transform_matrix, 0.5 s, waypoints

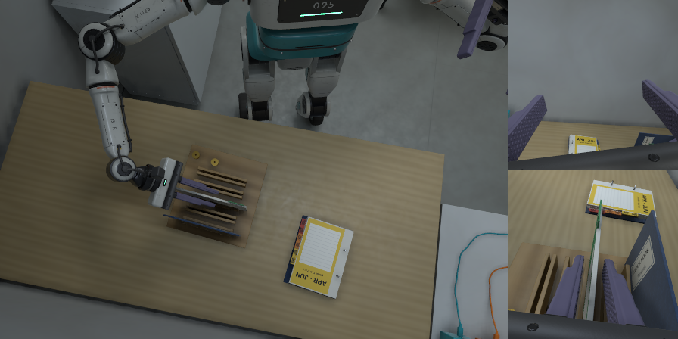R 533 -312 134, 28 78 -57, 94 -34 0, 26. L 383 263 518, 87 -48 -7, -43 -83 37, 128. Base. Camera 646 -198 1106, -19 1 -98, 8 100 0
right matrix: 0.192 0.942 0.275 0.533 0.535 -0.336 0.775 -0.312 0.823 -0.001 -0.569 0.134; gripper: 0.026
left matrix: 0.235 -0.426 0.874 0.383 0.291 -0.827 -0.481 0.263 0.927 0.367 -0.070 0.518; gripper: 0.128
base: 0.000 0.000 0.000

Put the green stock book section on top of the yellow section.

right matrix: 0.193 0.940 0.280 0.533 0.539 -0.340 0.771 -0.313 0.820 0.002 -0.572 0.127; gripper: 0.000
left matrix: 0.235 -0.426 0.874 0.383 0.291 -0.827 -0.481 0.263 0.928 0.367 -0.070 0.519
